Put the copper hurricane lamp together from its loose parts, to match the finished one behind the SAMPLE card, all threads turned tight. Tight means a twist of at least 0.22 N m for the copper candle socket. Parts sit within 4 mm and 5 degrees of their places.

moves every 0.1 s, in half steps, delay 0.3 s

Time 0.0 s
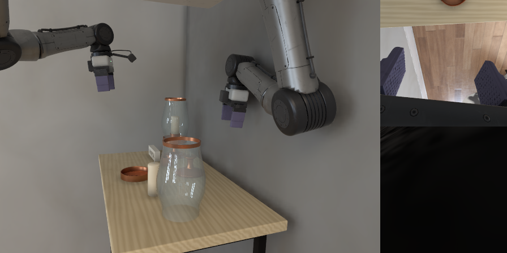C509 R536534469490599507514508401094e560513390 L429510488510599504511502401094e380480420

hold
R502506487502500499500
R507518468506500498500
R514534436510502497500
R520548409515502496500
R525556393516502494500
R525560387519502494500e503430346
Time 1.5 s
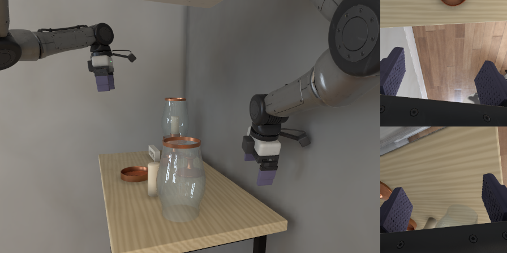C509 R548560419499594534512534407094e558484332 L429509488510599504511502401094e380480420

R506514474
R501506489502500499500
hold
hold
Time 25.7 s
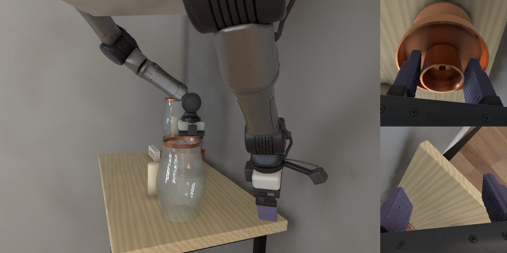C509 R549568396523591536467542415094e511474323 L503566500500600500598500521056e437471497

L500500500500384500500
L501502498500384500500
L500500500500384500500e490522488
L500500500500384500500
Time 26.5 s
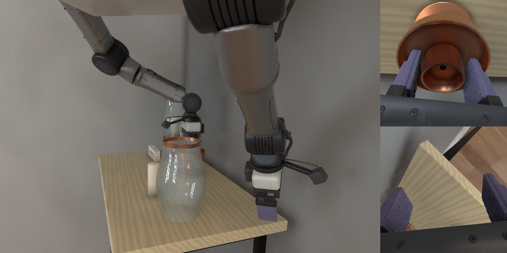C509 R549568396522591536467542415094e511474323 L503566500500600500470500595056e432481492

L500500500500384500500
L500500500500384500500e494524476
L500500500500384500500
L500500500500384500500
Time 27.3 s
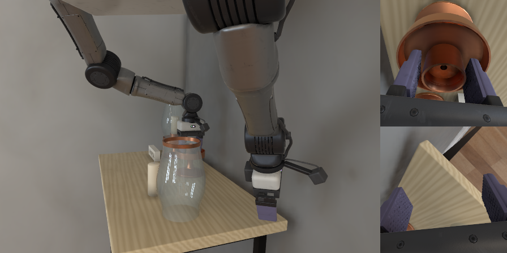C509 R549568396522591536467541415094e511474323 L503566500500600499408500461056e428492482

hold
hold
hold
L500500500500500500460
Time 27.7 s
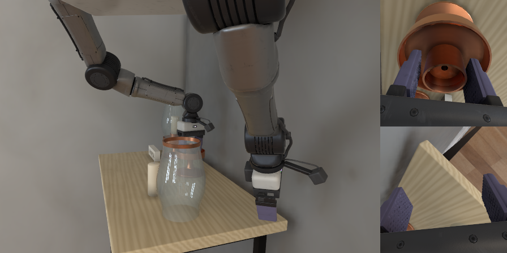C509 R549568396522591536467542415094e511474323 L503566500500600500413500451056e429493481

L500500500500500500460
L500500500500500500460
L500500500500500500460
L500500500500500500490
L500500500500500500490
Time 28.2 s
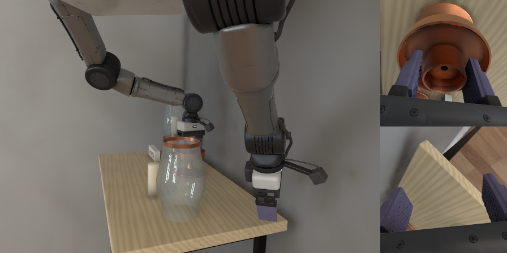C509 R549568396522591536467541415094e511474323 L503566500500600500413500451049e429493481

L500500500500508500490
L500500500500546500500
L500502500500588500500
L500502500500612500500e504472529
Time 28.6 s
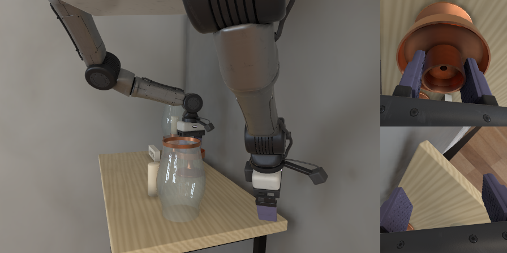C509 R549568396522591536467541415094e511474323 L503566500500600500413500451048e428493481

L500502500500616500500
L500502500500616500500
L500502500500616500500e508472524
L500502500500616500500
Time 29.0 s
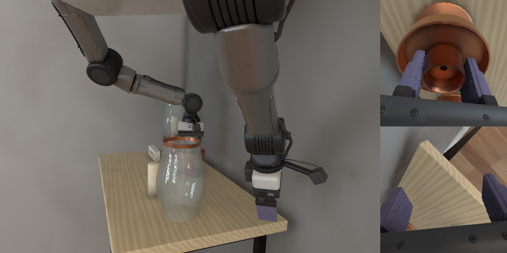C509 R549568396522591536467542415094e511474323 L503566500500600500401500512047e429489484

L500502500500616500500
L500502500500616500500
L500502500500616500500e513472518
L500502500500616500500
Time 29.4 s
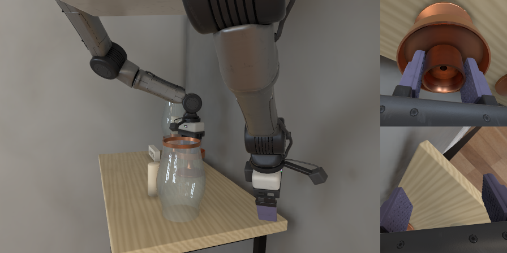C509 R549568396522591536467542415094e511474323 L503566500500600500442500581047e431484489

L500502500500616500500
L500502500500616500500e514476514
L499502502500616500500
L499502502500616500500
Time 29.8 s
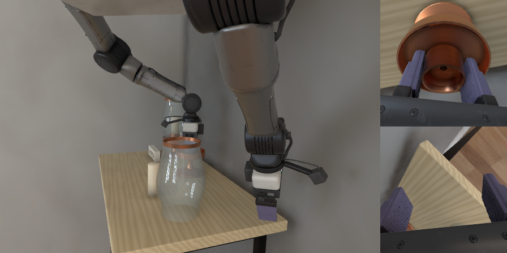C509 R549568396522591536467541415094e511474323 L503566500500600500521500598047e433479493

L499502502500616500500
L499502502500616500500e517478511
L499502502500616500500
L499502502500616500500
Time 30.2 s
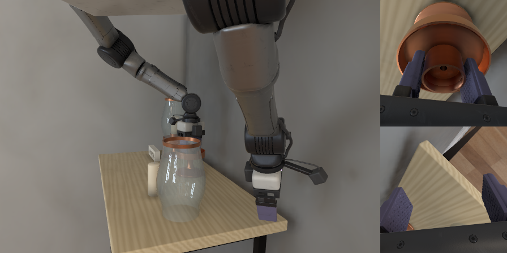C509 R549568396522591536467541415094e511474323 L503566500500600500586500550047e436474496

L499502502500616500500
L499502502500618500500e518482504
L499502502500618500500
L501502503500616500500
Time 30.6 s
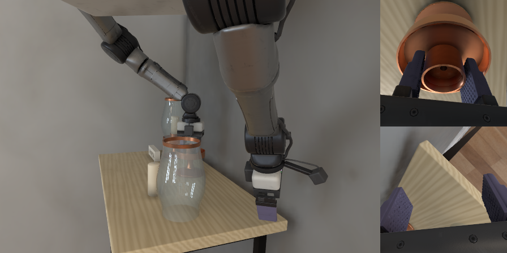C509 R549568396522591536467541415094e511474323 L503566500500600500595500470047e438470498

L501502503500608500500
L502502501500570500500e512490502
L502502501500528500500
hold
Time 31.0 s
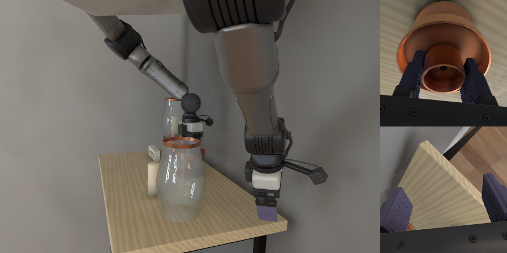C509 R549568396522591536467541415094e511474323 L503566500500600500542500409047e441466499

hold
L502502501500500500510
L502502501500500500508
hold
hold
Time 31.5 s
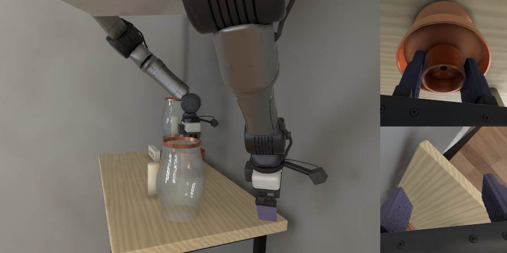C509 R549568396522591536467541415094e511474323 L503566500500600500521500402047e443465499

L501500498500498500500
hold
L500498500500492500500
L502498501500454500500
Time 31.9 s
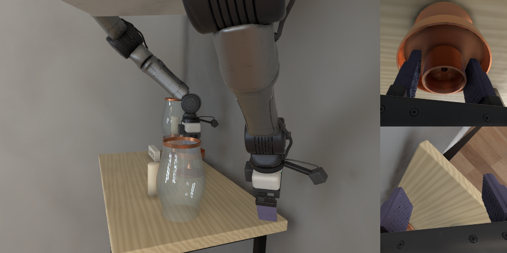C509 R549568396522591536467541415094e511474323 L503566500500600500521500402055e443465499

L500498500500410500500
L498500499500388500500
L500500500500384500500e489514496
L500500500500384500500
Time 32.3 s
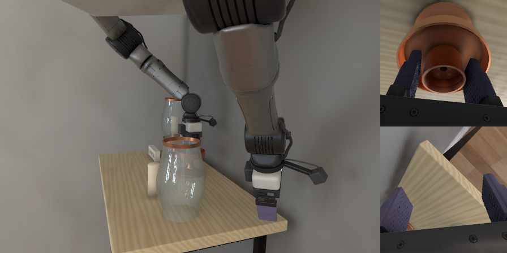C509 R549568396522591536467541415094e511474323 L503566500500600500542500409055e442465499

L502500501500384500500
L498502499500384500500e488518493
L500500500500384500500
L500500500500384500500
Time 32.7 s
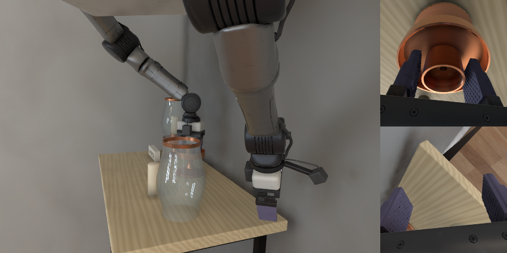C509 R549568396522591536467542415094e511474323 L503566500500600500595500469055e439469498

L500500500500384500500e488520491
L500502500500384500500
L500500500500384500500
L498500499499382502500
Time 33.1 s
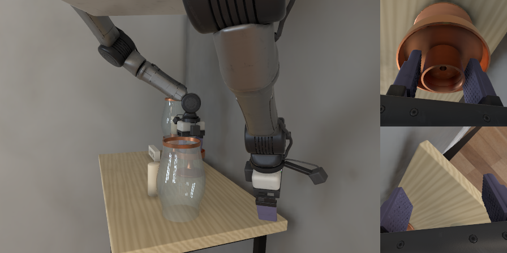C509 R549568396522591536467541415094e511474323 L503566500500600500587500550055e436473496

L500500500500384500500e490520488
L502502501500384500500
L500500500500384500500
L499500497500384500500
